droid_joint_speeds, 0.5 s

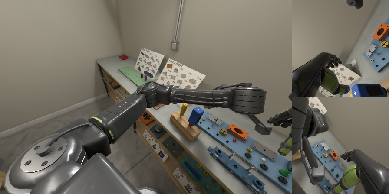R joints 92 52 -64 121 -110 98 -117, 457 -194 314, 0 0 -100, 100 0 0, 96, tips 15 -12 123, 21 106 124, 4 106 125, -13 107 122, -28 104 102. L joints 83 4 -72 92 24 -104 39, 562 -16 276, 34 45 -82, -92 35 -19, 70, tips 15 -5 125, 21 -89 126, 4 -90 126, -13 -90 122, -28 -91 108. Torso joints 459. Base. Head 36 40. Camera 94 48 597, 62 45 -64, 58 -81 0

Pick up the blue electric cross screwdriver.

[0.00, -0.02, -0.01, -0.01, -0.01, 0.01, 0.01, 0.00, 0.000, 0.000, 0.000, 0.000, 0.000, 0.000, 0.000, 0.000, 0.000, 0.000, 0.000, 0.000, 0.000, 0.000, 0.000, 0.19, -0.31, -0.63, -0.05, 0.30, -0.27, 0.12, 0.27, 0.000, 0.000, 0.000, 0.000, 0.000, 0.000, 0.000, 0.000, 0.000, 0.000, 0.000, 0.000, 0.000, 0.000, 0.000, 0.000, 0.000, 0.000, 0.000, 0.00, 0.00]
